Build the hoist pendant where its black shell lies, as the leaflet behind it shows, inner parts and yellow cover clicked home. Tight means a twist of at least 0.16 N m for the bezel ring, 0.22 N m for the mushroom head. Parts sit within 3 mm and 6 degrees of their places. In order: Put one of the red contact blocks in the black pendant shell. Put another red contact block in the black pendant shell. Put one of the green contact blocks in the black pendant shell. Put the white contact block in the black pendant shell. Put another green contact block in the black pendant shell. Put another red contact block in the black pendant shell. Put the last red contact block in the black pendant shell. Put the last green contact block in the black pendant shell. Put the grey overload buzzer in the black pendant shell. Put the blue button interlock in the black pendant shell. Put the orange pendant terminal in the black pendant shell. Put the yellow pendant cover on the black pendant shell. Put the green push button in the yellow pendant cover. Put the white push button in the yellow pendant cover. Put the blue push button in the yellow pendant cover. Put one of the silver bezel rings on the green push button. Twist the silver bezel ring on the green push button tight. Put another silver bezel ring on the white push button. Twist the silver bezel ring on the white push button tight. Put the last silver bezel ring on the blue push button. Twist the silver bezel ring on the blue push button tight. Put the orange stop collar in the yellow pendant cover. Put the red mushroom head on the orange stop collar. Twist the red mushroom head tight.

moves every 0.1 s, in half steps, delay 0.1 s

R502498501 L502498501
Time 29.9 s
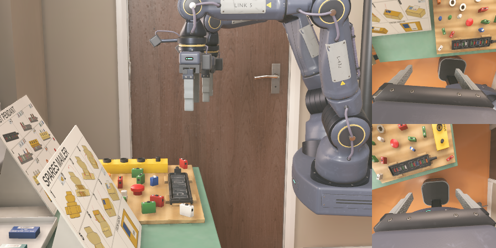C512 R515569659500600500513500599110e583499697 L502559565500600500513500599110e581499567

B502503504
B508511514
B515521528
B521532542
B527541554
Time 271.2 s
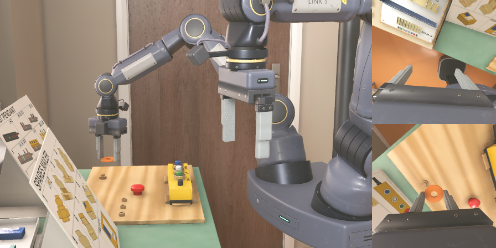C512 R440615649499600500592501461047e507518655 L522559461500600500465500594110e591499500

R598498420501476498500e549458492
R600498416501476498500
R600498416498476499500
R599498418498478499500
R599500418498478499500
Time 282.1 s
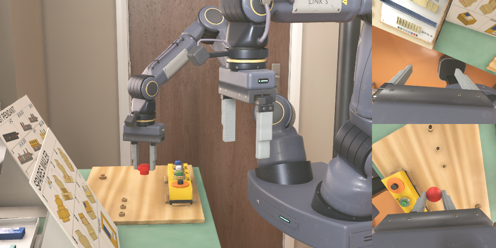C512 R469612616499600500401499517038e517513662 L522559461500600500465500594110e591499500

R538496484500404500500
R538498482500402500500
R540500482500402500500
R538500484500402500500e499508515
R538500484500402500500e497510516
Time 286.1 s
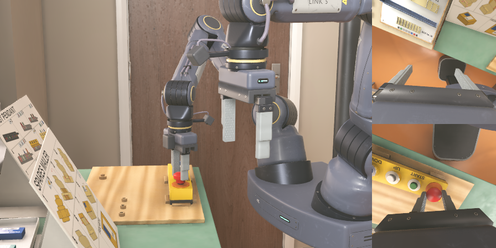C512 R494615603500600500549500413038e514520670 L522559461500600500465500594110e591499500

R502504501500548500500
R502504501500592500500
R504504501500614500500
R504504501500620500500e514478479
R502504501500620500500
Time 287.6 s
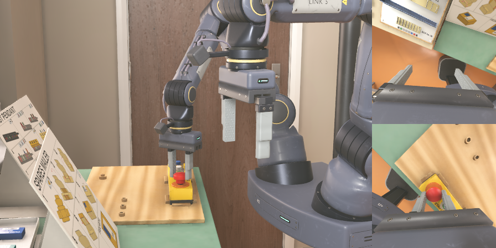C512 R494615604500600500419500559038e523506655 L522559461500600500465500594110e590500500

R500504500500620500500
R500504500500618500500
R500504500499620502500
R500504500499622502500
R499504502500620500500
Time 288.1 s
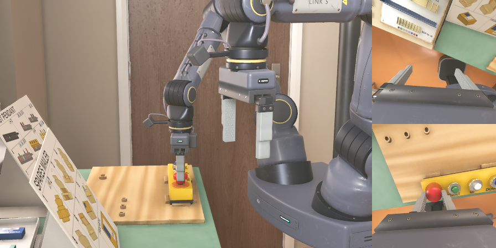C512 R495616603500600500514500599038e526503652 L522559461500600500465500593110e590500500

R499504502500618500500
R499504502499618502500
R499504502499618502500e501496490
R499504502500612500500
R501504503500572500500
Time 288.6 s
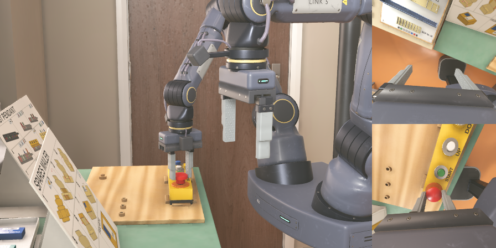C512 R494616603500600500594500534038e527501648 L522559461500600500465500593110e590499500

R501504503500528500500
hold
hold
R501500503
hold
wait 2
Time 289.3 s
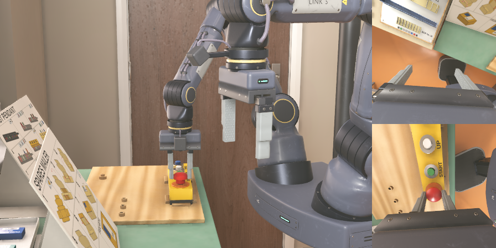C512 R494616603500600500600500502038e528501647 L522559461500600500465500594110e590499500

hold
hold
hold
hold
R502500501500500500510
R502500501500500500509
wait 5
R502498501500470500500
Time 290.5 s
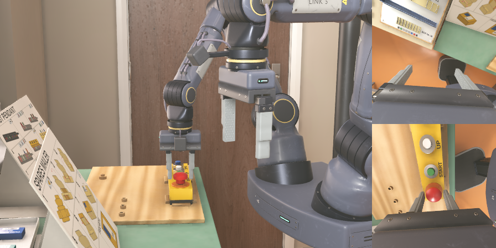C512 R494616603500600500600500502047e528501647 L522559461500600500465500594110e591499500

R502500501500422500500
R502500501500392500500
R501500503500384500500
R501500503500380500500
R502500501500382500500
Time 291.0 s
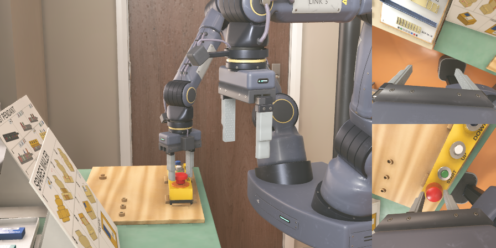C512 R494616603500600500575500566047e527502649 L522559461500600500465500594110e591499500

R500498500500380500500e490510518
R502498501500380500500
R501500503500382500500
R502500501500382500500
R500498500500380500500
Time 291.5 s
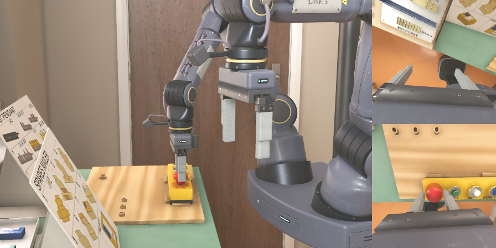C512 R494616603500600500476500597047e525504653 L522559461500600500465500594110e591499500

R502498501500380500500e489514519
R502500501500380500500
R502500501500382500500
R502498501500382500500
R502498501500382500500
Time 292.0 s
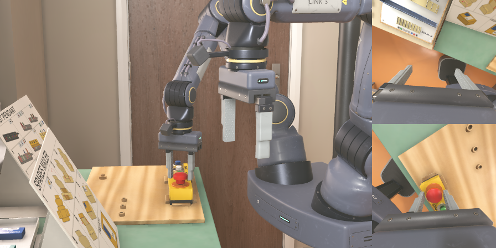C512 R494616603500600500403500523047e522507657 L522559461500600500465500594110e591499500

R501500503500382500500e484520522
R501500503500382500500
R502500501500380500500
R502500501500382500500
R502498501500380500500e485524524
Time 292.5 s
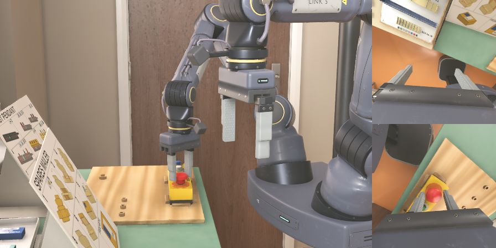C512 R494616603500600500435500424047e519512662 L522559461500600500465500594110e591499500

R502498501500380500500
R500500500500380500500
R500500500500380500460
R502498501500412500460e486524521
R502498501500462500460
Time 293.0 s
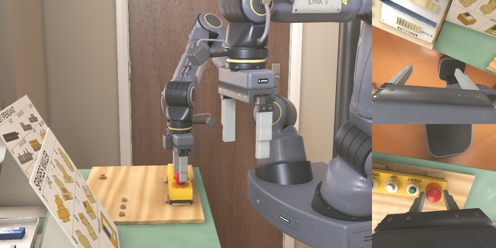C512 R494616603500600500539500408047e515518668 L522559461500600500465500594110e591499500

R502500501
R502500501500500500500
R502500501498500499461
hold
R502500501500530500500
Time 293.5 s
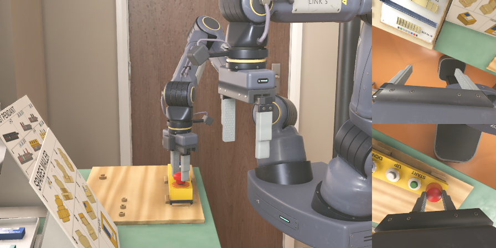C512 R494616603500600500554500416038e514520669 L522559461500600500465500594110e591499500

R502500501499576502500
R503500499499608502500
R503500499498616499500
R503500499498614499500e513480481
R503500499499616502500
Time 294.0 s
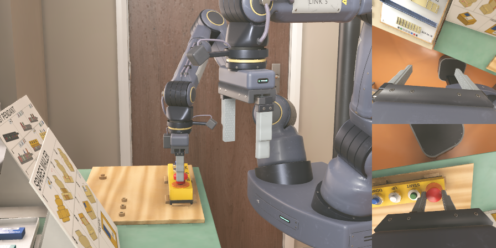C512 R494616603500600500489500401038e517515665 L522559461500600500465500594110e591499500

R503500499499616502500
R503500499500616500500
R503500499500618500500e509486482
R503500499499618502500
R501500498499618502500
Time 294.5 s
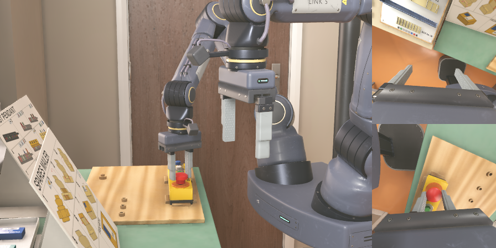C512 R494616604500600500408500462038e521510660 L522559461500600500465500594110e591500500

R501500498500616500500
R501500498500616500500
R501500498501616503500
R501500498502618501500e503492486
R501500498500616500500
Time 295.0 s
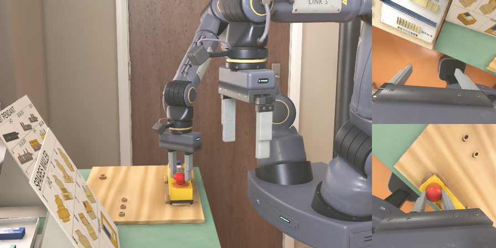C512 R494616604500600500423500564038e524506655 L522559461500600500465500594110e590500500

R501500498500618500500
R500500500500616500500
R500500500500618500500
R500500500500618500500
R500500500500614500500
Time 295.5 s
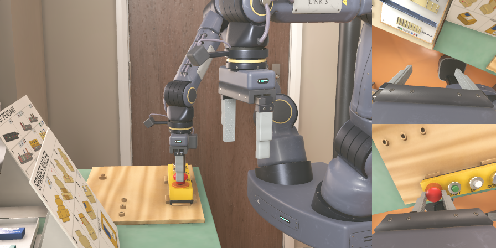C512 R495616603500600500521500598038e526503651 L522559461500600500465500593110e590500500

R500500500500616500500e501496490
R500500500500618500500
R500500500500616500500
R502500501500618500500
R502500501500614500500
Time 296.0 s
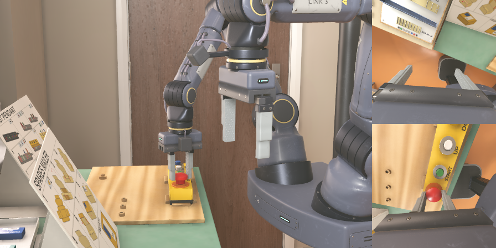C512 R494616603500600500596500528038e527501647 L522559461500600500465500594110e590500500

R502500501500586500500
R502500501500540500500
hold
hold
R502500501500500500510
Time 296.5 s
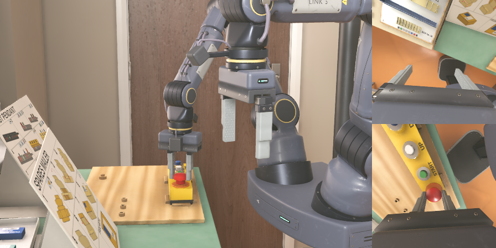C512 R494616603500600500595500469038e528500645 L522559461500600500465500594110e591500500

R502500501500500500509
hold
hold
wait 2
R501498503
R501498503500470500500
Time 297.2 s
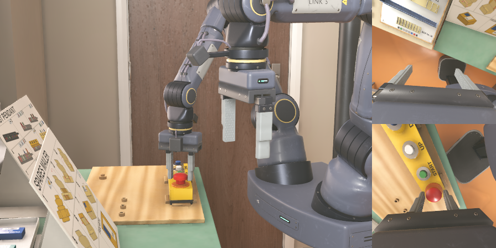C512 R494616603500600500595500469047e528500645 L522559461500600500465500594110e591500500

R502498501500424500500
R502500501500394500500
R502500501500386500500e489510519
R501498503500384500500
R501498503500384500500
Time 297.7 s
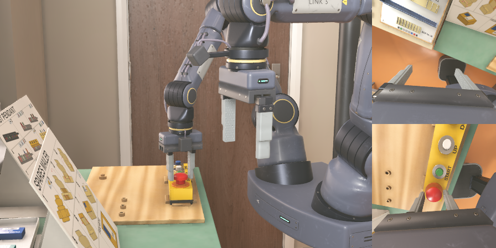C512 R494616603500600500589500545047e527502647 L522559461500600500465500594110e591500500

R502500501500382500500
R502500501500386500500
R502500501500382500500
R500498500500384500500
R500498500500386500500e485512518
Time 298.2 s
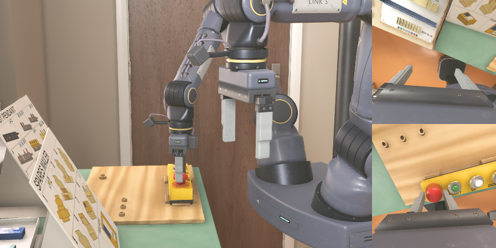C512 R494616603500600500502500600047e526503651 L522559461500600500465500594110e591500500

R501500503500382500500
R501500503500384500500
R502500501502382501500
R502498501502384501500
R502498501500384500500
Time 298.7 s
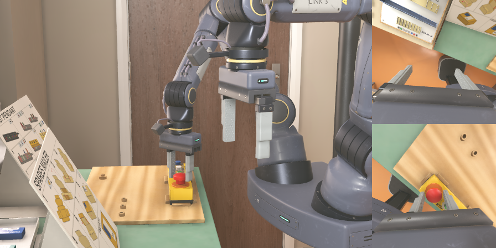C512 R494616603500600500413500550047e523506655 L522559461500600500465500593110e591499500

R502498501500384500500e488518521
R502500501500384500500
R502500501500384500500
R501498503500384500500
R502500501500384500500
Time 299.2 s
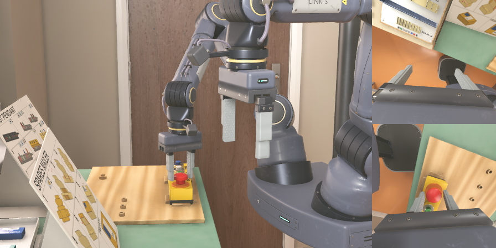C512 R494616603500600500415500448047e520510660 L522559461500600500465500594110e591499500

R502500501500382500500e483524524
R502498501500384500500
R501498503500386500500
R500500500500384500500
R500500500500384500460e481532525
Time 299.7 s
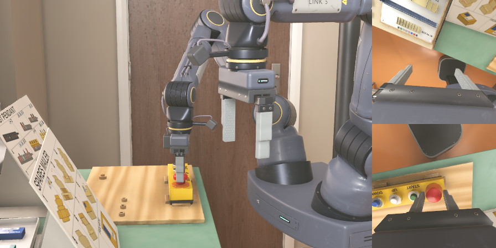C512 R494616603500600500506500400047e516516666 L522559461500600500465500594110e591500500

R502500501500414500460
R502498501500458500460
R502498501
R502498501500500500461
hold
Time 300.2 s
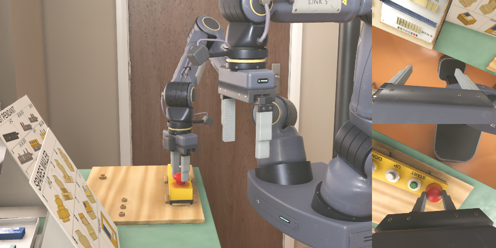C512 R494616603500600500554500416038e514520669 L522559461500600500465500594110e591500500

hold
R502498501499532502500
R502498501499578502500
R502500501500606500500
R502500501500616500500
R502498501499616502500e513478481
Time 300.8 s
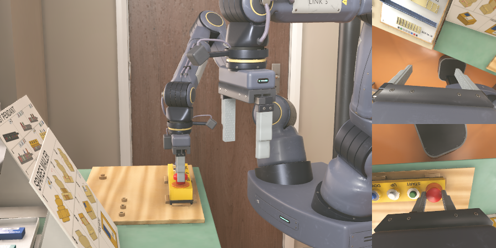C512 R494616603500600500499500400038e516516666 L522559461500600500465500594110e591500500

R503498499499618502500
R503500499500616500500
R503500499500618500500
R503498499500618500500
R503498499500618500500
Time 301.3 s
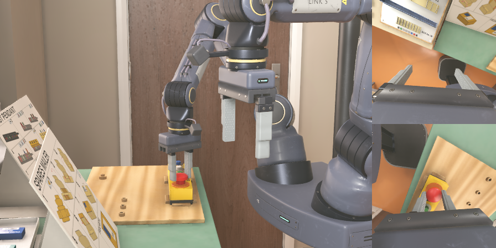C512 R494616604500600500411500454038e520510661 L522559461500600500465500594110e591499500

R503498499500614500500e508488484
R501498498500618500500
R501498498500618500500
R501498498500620500500
R501498498502618501500
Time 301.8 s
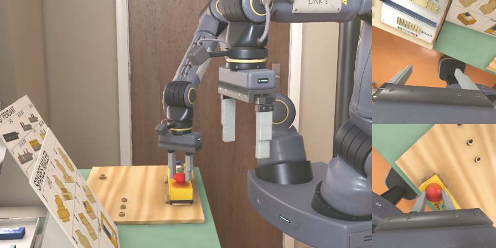C512 R494616604500600500417500556038e523506656 L522559461500600500465500594110e591499500

R501498498500616500500e505494487
R500498500500616500500
R500498500500616500500
R500498500500618500500
R500500500500614500500
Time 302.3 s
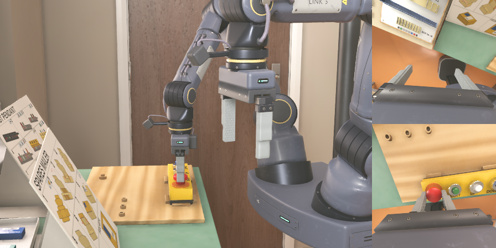C512 R494616603500600500511500599038e525504652 L522559461500600500465500594110e591499500

R500500500500614500500
R500500500500618500500
R502500501500618500500e504494489
R502500501500616500500
R502500501500618500500
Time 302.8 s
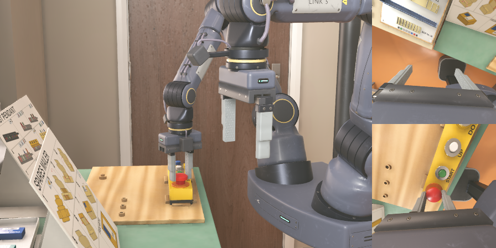C512 R494616603500600500592500538038e527502648 L522559461500600500465500594110e591499500

R502500501500616500500
R502498501500586500500
R502498501500542500500
hold
hold
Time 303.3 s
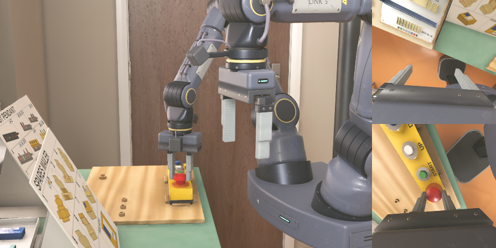C512 R494616603500600500595500468038e528500645 L522559461500600500465500594110e591499500

R502498501500500500510
R502498501500500500509
hold
hold
R502498501500498500500
R502500501500470500500
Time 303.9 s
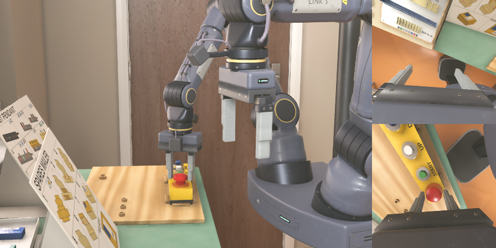C512 R494616603500600500595500468047e528500645 L522559461500600500465500594110e591499500

R501500503500424500500
R501500503500392500500e490510518
R501500503500384500500
R502500501500382500500
R502498501500380500500
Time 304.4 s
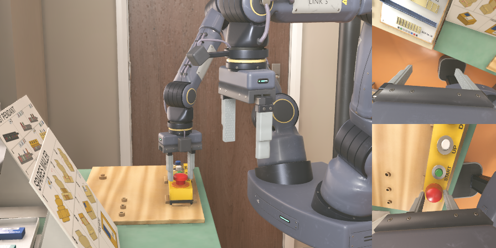C512 R494616603500600500590500544047e527502647 L522559461500600500465500594110e591499500

R502498501500382500500
R502500501500384500500
R502500501500384500500e488512517
R502498501500384500500
R501498503500384500500
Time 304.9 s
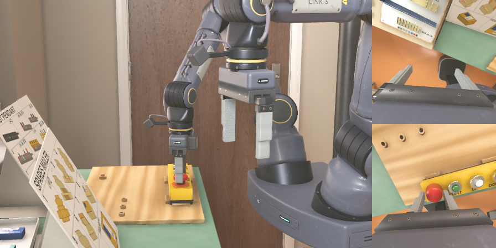C512 R494616603500600500502500600047e525504651 L522559461500600500465500594110e591499500

R499498502500384500500
R500500500500382500500
R502500501500384500460
R502500501500412500460e490512516
R502498501500460500460
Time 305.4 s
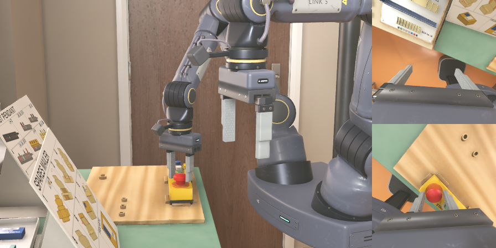C512 R494616603500600500414500551047e523506655 L522559461500600500465500594110e591499500

R501498503499490502460
R502498501499500502490
R502498501500532500490
R502500501500578500490
R502498501500606500500
